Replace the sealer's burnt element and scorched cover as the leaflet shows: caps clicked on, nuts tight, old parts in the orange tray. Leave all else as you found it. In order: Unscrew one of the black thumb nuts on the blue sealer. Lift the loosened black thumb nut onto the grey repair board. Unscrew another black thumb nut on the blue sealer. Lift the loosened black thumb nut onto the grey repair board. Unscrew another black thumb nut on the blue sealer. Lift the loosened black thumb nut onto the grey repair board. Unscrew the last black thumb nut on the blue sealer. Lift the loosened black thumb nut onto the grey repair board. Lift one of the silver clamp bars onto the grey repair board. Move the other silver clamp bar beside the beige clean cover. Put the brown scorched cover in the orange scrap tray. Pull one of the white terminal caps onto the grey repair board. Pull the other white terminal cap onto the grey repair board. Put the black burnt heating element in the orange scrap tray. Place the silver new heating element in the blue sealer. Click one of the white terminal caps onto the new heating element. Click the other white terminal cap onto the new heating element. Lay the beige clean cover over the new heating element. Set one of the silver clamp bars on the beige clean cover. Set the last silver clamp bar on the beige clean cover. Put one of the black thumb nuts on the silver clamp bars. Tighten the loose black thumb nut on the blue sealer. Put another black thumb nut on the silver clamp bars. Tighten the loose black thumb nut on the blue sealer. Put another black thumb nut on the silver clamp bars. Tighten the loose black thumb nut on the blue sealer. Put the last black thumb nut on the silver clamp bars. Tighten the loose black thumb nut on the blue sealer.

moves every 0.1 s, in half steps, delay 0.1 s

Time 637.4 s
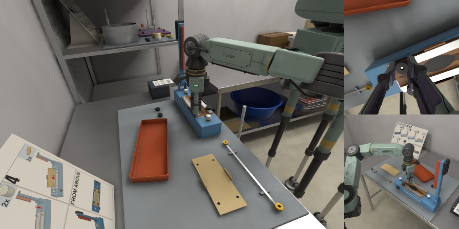C533 R517594403500600500501500600022e588541348

R499500502500392500500e496508499
R498500501500390500500e498500501
R498500501500390500500e498500501
R498500501500390500500e499496502
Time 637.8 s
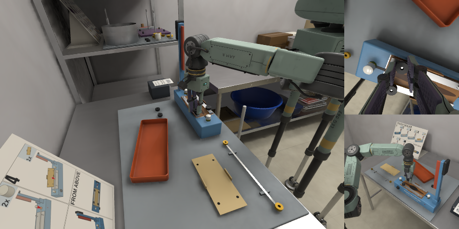C533 R517594403500600500429500570022e588542347

R498500501500392500500e496504501
R498500501500392500500e496502501
R498500501500394500500
R498500501500398500500
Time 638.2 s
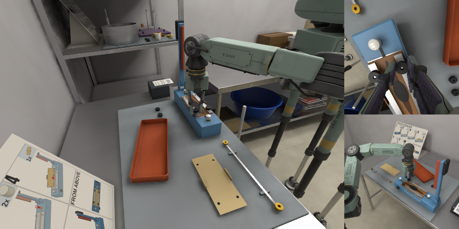C533 R517594403500600500400500498022e588542347

R498500499500436500500
hold
R498500499500496500500
hold
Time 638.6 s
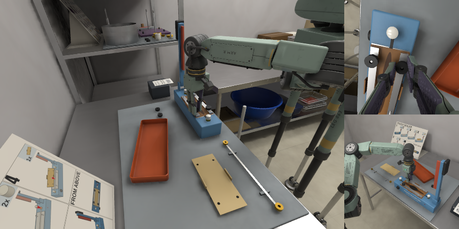C533 R517594403500600500413500451022e590537349

hold
R498500499500546500512e490526493
R498500499500590500500
R499500498500608500500
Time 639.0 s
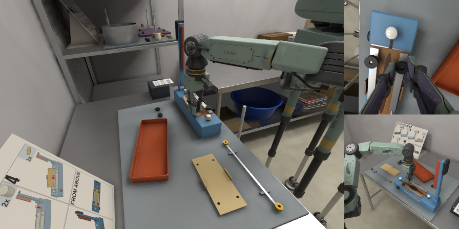C533 R517594403500600500408500461024e589538348

R500500500500608500500
R501500502500608500500
R501500502500610500500
R500500500500610500500
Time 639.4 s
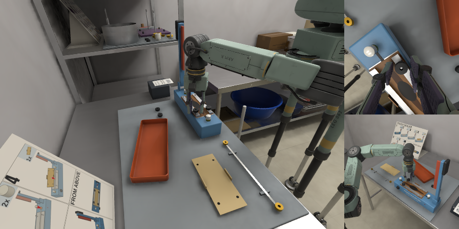C533 R517594403500600500408500539034e586547346

R500500500500608500500e496508499
R500500500498608501500
R500500500498608501500e500500500
R500502500500608500500e502500499
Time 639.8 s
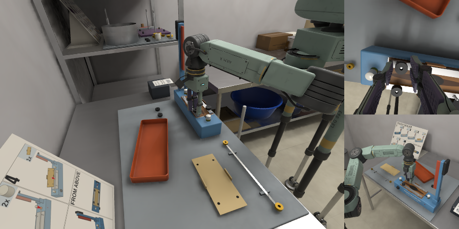C533 R517593403500600500464500593034e585550346

R500500500500608500500e502500499
R500498500500608500500e502494501
R500500500500608500500
R500500500500606500500e500500500
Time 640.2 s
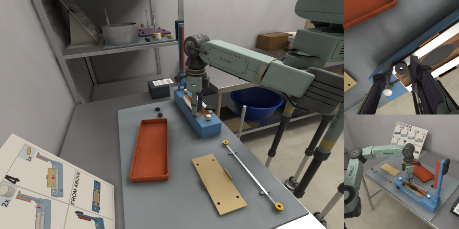C533 R517593403500600500552500586034e585551346

R500500500500608500500e500498500
R500498500500610500500e500500500
R500500500500608500500e502494501
R500500500499608498500
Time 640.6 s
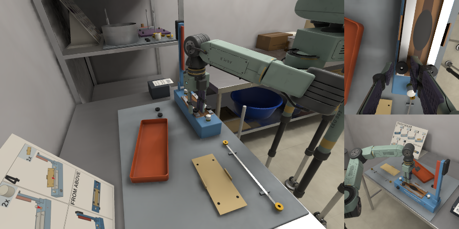C533 R517593403500600500595500532034e585551346

R500500500500610500500e498500501
R500500500502610499500e502498499
R500500500500608500500e500500500
R500500500500608500500e501494502
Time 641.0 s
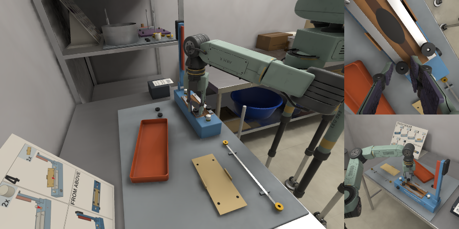C533 R517593403500600500584500446034e585551346

R500500500500602500466
R500498500500568500500
R500500500500522500500
R500500500500462500500
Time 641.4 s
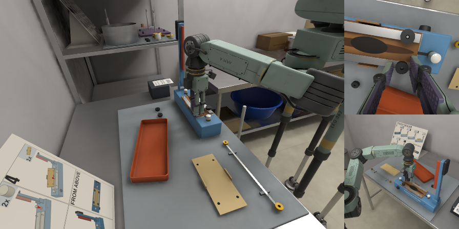C533 R517593403500600500541500409030e584552346

R500500500500416500500
R500500500500394500500
R500500500500390500500e515456508
R500500500500388500500
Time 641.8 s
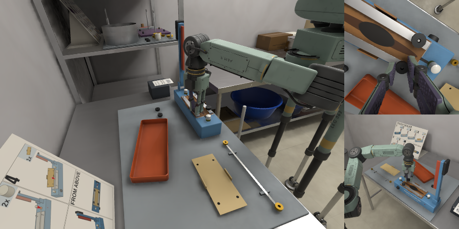C533 R517593403500600500578500438023e586547346

R500500500500392500500e508476506
R500500500499390498500e501492504
R501500502499390498500e498502501
R501500502500390500500e498502501
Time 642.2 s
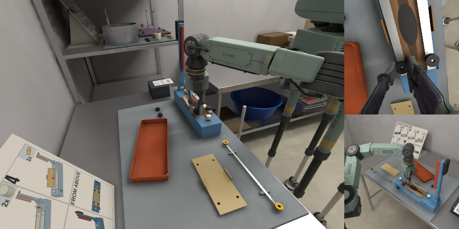C533 R517593403500600500597500524022e588541348

R501500502500390500500e501494502
R501500502500390500500e498500501
R501500502500390500500e500500500
R501500502500390500500e498506499
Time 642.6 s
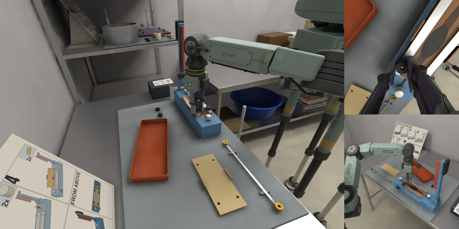C533 R517593403500600500558500581022e588541348

R499500502500392500500e498500501
R499500502500394500500e498504499
R499500502500392500500
R499500502500392500500e498502501
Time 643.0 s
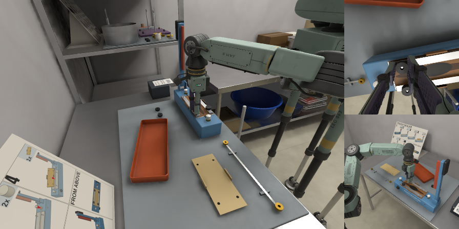C533 R517593403500600500481500598022e588542347

R499500502500390500500e498502501
R498500501500390500500e496508499
R498500501500392500500e500500500
R498498501500390500500e496508499
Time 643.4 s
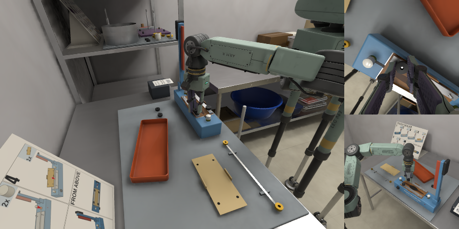C533 R517593403500600500416500555022e588541348

R498498501500390500500e499498502
R498498501500390500500
R498498501500400500500
R498498501500434500500
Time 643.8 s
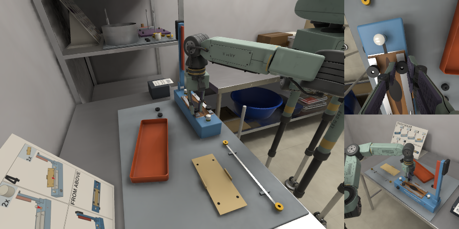C533 R517593403500600500402500479022e589540348

R498500499500474500500
hold
hold
R498498499500546500512
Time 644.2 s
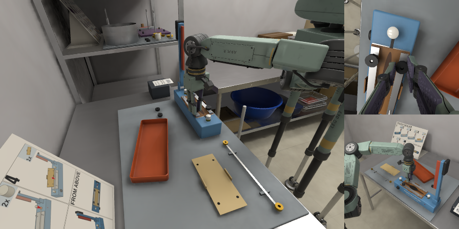C533 R517593403500600500413500450022e590536349

R498498499500590500500e484540488
R498498501500610500500
R500500500500608500500
R500500500500608500500
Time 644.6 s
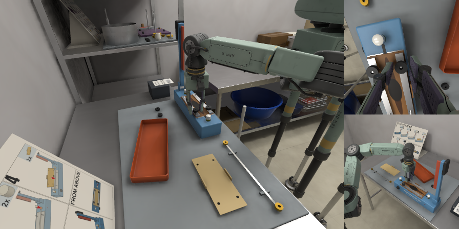C533 R517593403500600500400500500034e587542348

R500500500500610500500
R500502500500608500500
R500500500500608500500e497512497
R500500500500608500500
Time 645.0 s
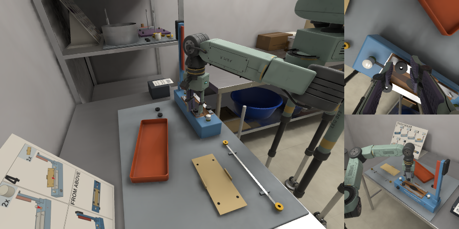C533 R517593403500600500431500572034e585550346

R500500500500608500500e502496499
R500500500500608500500e504496499
R502498499500608500500
R500500500500610500500e502498499
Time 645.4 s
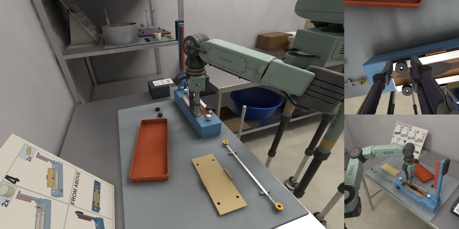C533 R517593403500600500503500600034e585550346

R498502501500608500500
R500498500500610500500e504496499
R500500500502608499500e504492501
R500500500500606500500
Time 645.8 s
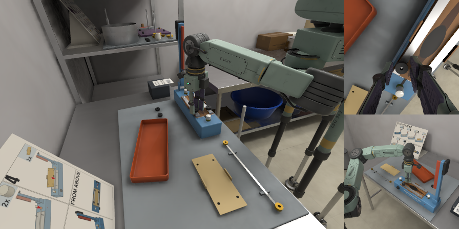C533 R517593403500600500575500566034e584550346

R500500500500606500500e502496499
R500500500500608500500
R500498500500608500500e502500499
R500500500500608500500e502500499
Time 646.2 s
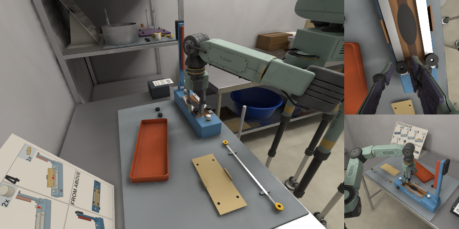C533 R517593403500600500600500493034e584550346

R500500500500608500500e500500500
R500500500500608500500e502496499
R500500500500602500466
R500500500500568500500e499506498
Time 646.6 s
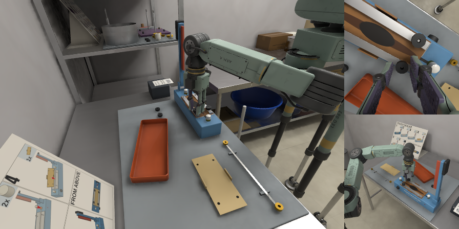C533 R517593403500600500557500418034e584551346

R500500500500520500500
R500500500500462500500
R502500499500416500500
R502500499500396500500
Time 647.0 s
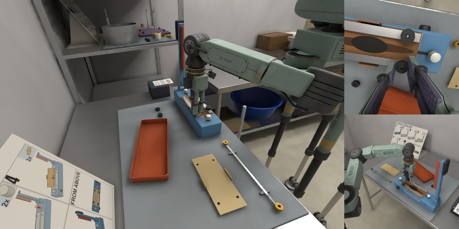C533 R517593403500600500551500414023e585550346

R502500499499390498500
R500498500500388500500
R501498502500392500500e508476506
R501498502500390500500e503488503
